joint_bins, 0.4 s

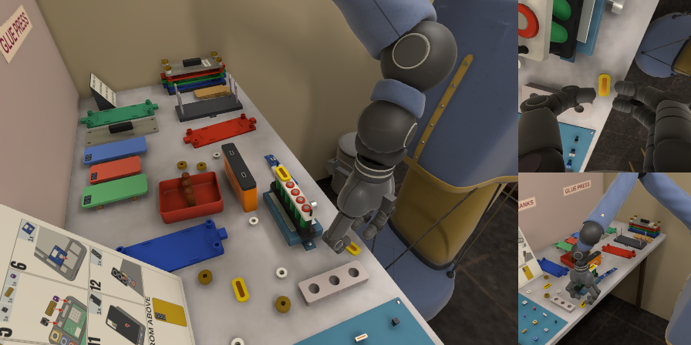R joints 128 -5 -111 108 -55 29 11, 544 251 32, -1 0 -100, -97 -25 1, 26, tips 0 -25 159, 15 24 160, -15 24 160. Torso joints 490. Camera 842 524 530, -26 -70 -66, -93 37 -2

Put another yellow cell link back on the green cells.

125 127 127 128 129 125 128 44 128 128 128 128 128 128 128 128 128 128
